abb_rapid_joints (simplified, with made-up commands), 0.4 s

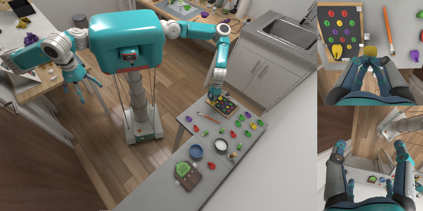R joints 91 60 -49 101 109 -115 -23, 406 -232 440, 0 0 -100, 0 100 0, 126, tips 0 -73 123, 72 0 123, 0 72 123, -72 0 123. L joints 21 85 -38 108 -107 68 13, 383 498 105, 15 6 -99, 95 -30 13, 0, tips 0 5 122, 6 0 123, 0 -8 124, -8 0 124. Torso joints 559. Base. Camera 904 -11 965, -54 13 -83, 22 97 1
T_ROB_R: MoveAbsJ [90.7,60.3,-49.2,101.4,109.0,-114.5,-23.1], v10, fine, tool0;
T_ROB_R: g_MoveTo 126.1;
T_ROB_R: Set_thumb [0.0,-72.6,123.2];
T_ROB_R: Set_index [72.4,0.0,123.3];
T_ROB_R: Set_middle [0.0,72.4,123.3];
T_ROB_R: Set_ring [-72.4,0.0,123.3];
T_ROB_L: MoveAbsJ [20.5,85.2,-37.7,107.8,-106.6,67.6,12.6], v10, fine, tool0;
T_ROB_L: g_MoveTo 0.0;
T_ROB_L: Set_thumb [0.0,5.4,121.9];
T_ROB_L: Set_index [5.7,0.0,122.6];
T_ROB_L: Set_middle [0.0,-7.9,123.8];
T_ROB_L: Set_ring [-8.3,0.0,123.9];
Set_torso [558.7];
Set_base [0.0,0.0,0.0];

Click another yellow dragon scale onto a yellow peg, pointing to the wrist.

T_ROB_R: MoveAbsJ [90.8,60.5,-49.1,101.8,109.2,-114.5,-22.7], v80, fine, tool0;
T_ROB_L: MoveAbsJ [20.4,85.5,-37.6,108.1,-106.6,67.5,12.8], v150, fine, tool0;
T_ROB_L: Set_thumb [0.0,-6.1,114.4];
T_ROB_L: Set_index [-14.3,0.0,108.7];
T_ROB_L: Set_middle [0.0,15.0,108.7];
T_ROB_L: Set_ring [14.6,0.0,108.9];
Set_base [-8.0,-0.1,3.5];
